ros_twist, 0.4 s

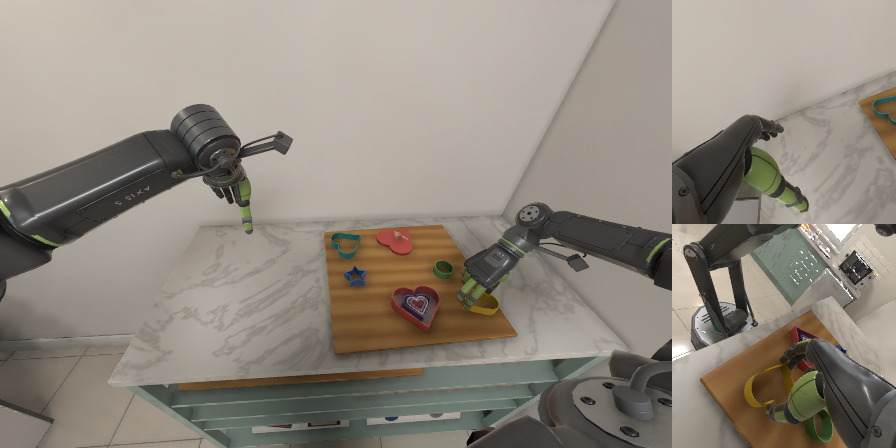R 306 -497 57, 0 1 -100, -7 100 1, 63, tips 15 8 125, 24 87 125, 6 85 125, -10 40 63, -21 39 56. L 569 -11 272, 0 0 -100, -100 0 0, 96, tips 15 12 123, 21 -106 124, 4 -106 125, -13 -107 122, -28 -104 102. Base. Camera 103 -35 583, 72 -29 -63, -37 -93 0

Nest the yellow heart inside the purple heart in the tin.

right_twist: {linear: {x: 0.007, y: 0.052, z: 0.076}, angular: {x: 0.00, y: 0.00, z: 0.37}}
right_gripper: {position: 0.048}
right_thumb: {thumb_x: 0.000, thumb_y: 0.000, thumb_z: 0.000}
right_index: {index_x: 0.000, index_y: 0.000, index_z: 0.000}
right_middle: {middle_x: 0.000, middle_y: 0.000, middle_z: 0.000}
right_ring: {ring_x: 0.000, ring_y: 0.000, ring_z: -0.007}
right_little: {little_x: -0.001, little_y: 0.000, little_z: -0.004}
left_twist: {linear: {x: 0.000, y: 0.000, z: 0.000}, angular: {x: 0.00, y: 0.00, z: 0.00}}
left_gripper: {position: 0.096}
left_thumb: {thumb_x: 0.000, thumb_y: 0.000, thumb_z: 0.000}
left_index: {index_x: 0.000, index_y: 0.000, index_z: 0.000}
left_middle: {middle_x: 0.000, middle_y: 0.000, middle_z: 0.000}
left_ring: {ring_x: 0.000, ring_y: 0.000, ring_z: 0.000}
left_little: {little_x: 0.000, little_y: 0.000, little_z: 0.000}
cmd_vel: {linear: {x: 0.000, y: 0.000}, angular: {z: 0.000}}
